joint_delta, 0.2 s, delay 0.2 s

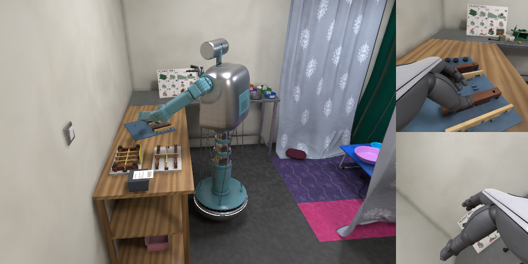R joints 6 13 1 138 -31 -51 119, 499 -326 402, 97 23 7, 22 -97 11, 96, tips 15 -12 123, 21 106 124, 4 106 125. L joints 53 39 -67 62 -56 48 153, 510 157 75, -35 -60 -72, -86 51 0, 25, tips 15 -27 124, 21 -67 125, 4 -67 125. Torso joints 370. Base. Camera -785 1673 1020, 46 -76 -47, -86 -51 -1

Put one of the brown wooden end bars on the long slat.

L473453512419515505430500t500500500i500500500m500500500 B500500500
